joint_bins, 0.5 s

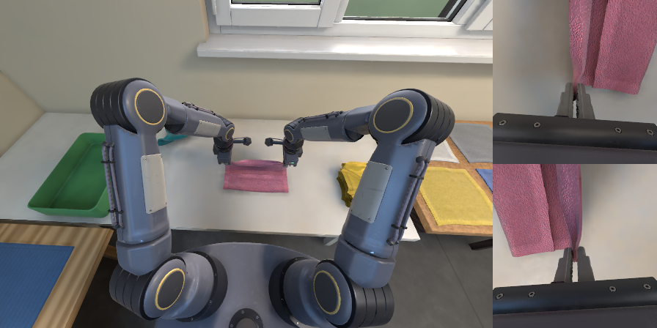R joints -4 46 5 95 -39 42 -54, 520 -142 63, 10 0 -99, 99 1 10, 7. L joints -14 48 -4 95 -30 39 -55, 516 109 64, 11 0 -99, -99 -1 -11, 5. Torso joints 525. Base. Head 3 55. Camera 46 3 728, 57 3 -82, 5 -100 0

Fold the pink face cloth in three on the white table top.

105 111 100 172 96 79 172 15 102 115 101 171 104 78 164 4 128 128 128 128 128 128
